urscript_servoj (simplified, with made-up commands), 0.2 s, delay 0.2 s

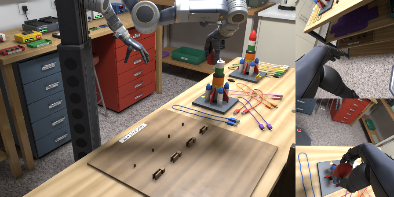R joints 25 48 -40 51 64 -100 -102, 510 -174 1035, -1 0 -100, -36 93 0, 28, tips 14 25 124, 24 69 125, 6 68 125, -10 42 56, -22 42 51. L joints 66 -41 18 94 58 -62 -113, 125 254 856, 0 0 -100, -100 0 0, 96, tips 15 12 123, 21 -106 124, 4 -106 125, -13 -107 122, -28 -104 102. Torso joints 813. Base. Camera 417 -1309 1428, -13 88 -45, 99 14 -1
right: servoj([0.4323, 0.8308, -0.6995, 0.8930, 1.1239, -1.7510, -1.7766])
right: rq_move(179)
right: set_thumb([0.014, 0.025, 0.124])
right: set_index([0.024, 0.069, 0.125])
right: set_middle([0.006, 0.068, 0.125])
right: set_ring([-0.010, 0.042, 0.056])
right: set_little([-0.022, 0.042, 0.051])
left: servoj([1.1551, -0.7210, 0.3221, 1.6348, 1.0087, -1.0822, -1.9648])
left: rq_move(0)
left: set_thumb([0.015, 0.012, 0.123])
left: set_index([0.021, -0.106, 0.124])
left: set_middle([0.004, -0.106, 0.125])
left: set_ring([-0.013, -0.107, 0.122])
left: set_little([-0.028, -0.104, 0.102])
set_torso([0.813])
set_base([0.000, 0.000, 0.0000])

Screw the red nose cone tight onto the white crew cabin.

right: servoj([0.1501, 1.0723, -0.6578, 0.4867, 1.1823, -1.6720, -1.8826])
right: rq_move(218)
right: set_thumb([0.015, 0.038, 0.121])
right: set_index([0.023, 0.063, 0.123])
right: set_middle([0.006, 0.063, 0.123])
right: set_ring([-0.010, 0.043, 0.056])
left: servoj([1.1547, -0.7217, 0.3239, 1.6349, 1.0101, -1.0833, -1.9662])
set_base([0.000, 0.000, -0.0002])
